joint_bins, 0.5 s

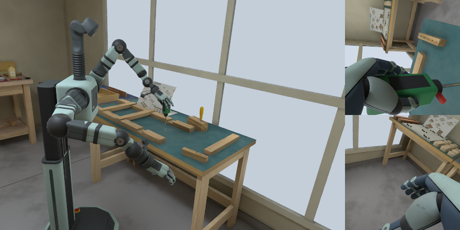R joints 129 86 42 92 35 -3 -50, 518 -480 167, 19 42 -89, 91 -41 -1, 77, tips 13 -5 105, 18 84 105, 3 85 106, -11 85 102. L joints 151 3 -12 116 -25 10 -64, 558 213 270, 41 28 -87, -64 76 -6, 36, tips 11 -21 105, 22 -69 106, 5 -70 107, -12 -93 101. Torso joints 812. Base. Camera 441 -1371 766, 10 94 -33, 99 -9 7

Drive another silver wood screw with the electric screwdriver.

125 125 126 122 124 123 128 244 128 128 128 128 128 128 128 128 128 128 128 128 127 125 131 127 130 128 132 66 128 128 128 128 128 128 128 128 128 128 128 128 128 55 175 179
